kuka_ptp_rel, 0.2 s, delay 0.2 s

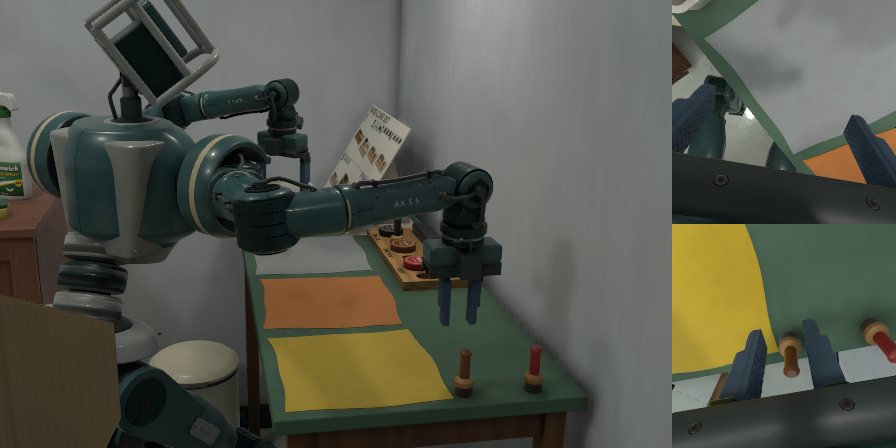R joints 82 134 -78 100 97 -94 -78, 93 -644 102, 1 1 -100, 71 -71 0, 32. L joints 98 6 -80 87 -82 102 -97, 414 -45 154, 0 0 -100, 0 -100 0, 110. Torso joints 255. Base. Camera -925 -1114 584, 79 54 -29, 57 -82 1

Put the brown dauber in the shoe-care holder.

R: PTP_REL {A1 -0.32, A2 0.19, A3 -0.40, A4 -2.48, A5 0.05, A6 0.39, A7 -2.69}
L: PTP_REL {A1 0.12, A2 -0.04, A3 0.08, A4 -0.09, A5 0.10, A6 0.10, A7 -0.02}
SET_torso({t1 -1.2})
